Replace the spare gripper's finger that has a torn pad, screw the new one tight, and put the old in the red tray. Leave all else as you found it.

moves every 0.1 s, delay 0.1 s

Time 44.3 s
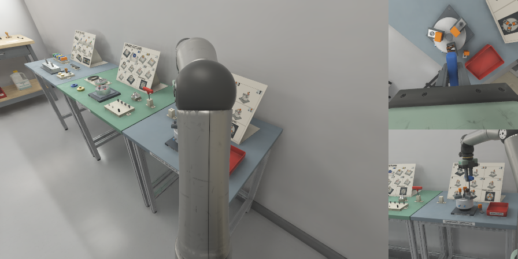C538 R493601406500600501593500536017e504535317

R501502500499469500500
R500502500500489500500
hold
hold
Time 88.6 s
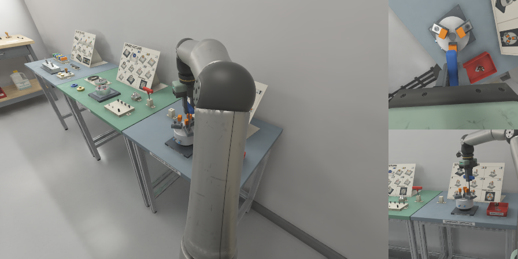C538 R493601406500600500598500519017e509536318

R499501500500551500500
R499501500500551500500e496500500
R499501500500551500500
R500501500500552501500
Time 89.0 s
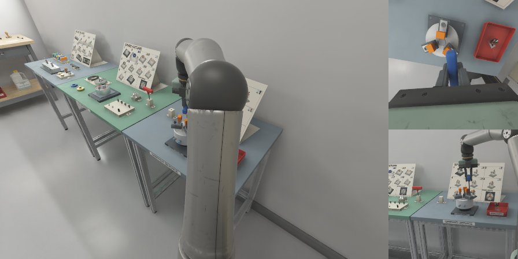C538 R493601407500600500582500443017e507536317

R499501501500552500500
R499501501499551500500
R500501501500551500500
R500501501500551500500
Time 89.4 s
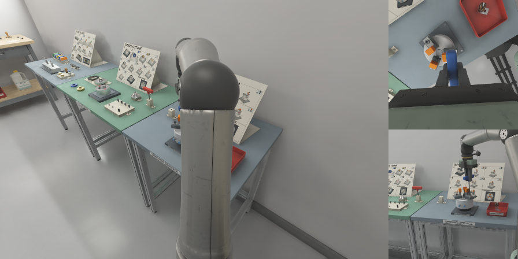C538 R493601407500600500516499401017e503536317

R500501501500551500500
R500501501501552500500e497499499
R500501501501552500500
R501501501500551500500
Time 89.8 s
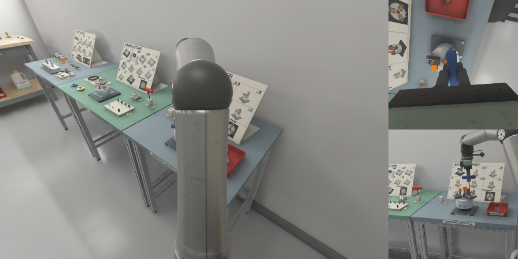C538 R493602407500600500440500420017e501536318

R500501501500547500500
R500501501501529500500
R500501501501510500500
hold
